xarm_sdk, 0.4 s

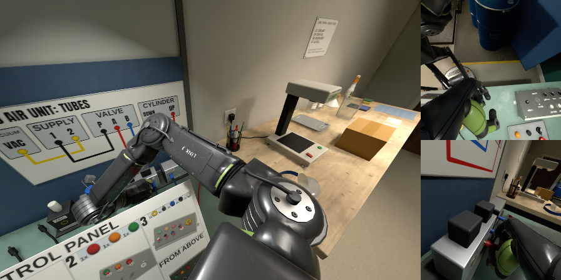R 503 -209 42, 32 -29 -90, -28 -94 21, 1, tips 13 35 106, 18 58 109, 7 45 63, -10 43 56, -22 42 50. L 396 302 353, 57 39 -73, 82 -13 56, 12, tips 18 -28 106, 17 -66 108, 7 -44 74, -10 -40 66, -21 -39 60. Base. Head -56 36. Camera 66 -69 577, 45 -67 -59, -83 -56 0
right.set_servo_cartesian([502.8, -208.9, 42.4, 167.0, -22.5, -11.5])
right.set_gripper_position(11)
right.move_thumb(13.2, 34.9, 105.8)
right.move_index(18.2, 57.8, 109.1)
right.move_middle(6.7, 44.5, 62.7)
right.move_ring(-10.3, 42.9, 55.6)
right.move_little(-21.9, 41.7, 50.4)
left.set_servo_cartesian([395.8, 301.7, 352.7, 142.3, -23.1, 97.6])
left.set_gripper_position(104)
left.move_thumb(17.6, -28.2, 106.3)
left.move_index(17.3, -66.1, 107.6)
left.move_middle(6.5, -43.7, 73.7)
left.move_ring(-9.9, -40.2, 65.8)
left.move_little(-21.4, -38.7, 59.6)
base.move(0.0, 0.0, 0.0)
head.move(-56.3, 36.3)

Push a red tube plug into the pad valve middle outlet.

right.set_servo_cartesian([512.9, -212.8, 43.0, 167.4, -21.5, -15.8])
right.set_gripper_position(4)
right.move_thumb(20.4, 56.9, 92.1)
right.move_index(22.8, 36.3, 93.4)
right.move_middle(6.7, 44.6, 62.6)
right.move_ring(-10.7, 42.4, 56.0)
right.move_little(-21.6, 41.7, 50.5)
left.set_servo_cartesian([397.4, 300.6, 352.5, 142.4, -23.3, 97.5])
left.set_gripper_position(105)
left.move_thumb(17.6, -28.1, 106.3)
left.move_index(17.1, -66.6, 107.5)
left.move_middle(6.5, -43.6, 73.0)
left.move_ring(-9.9, -40.9, 65.4)
left.move_little(-21.2, -38.7, 59.7)
base.move(0.1, -0.1, 0.0)
head.move(-56.1, 36.3)
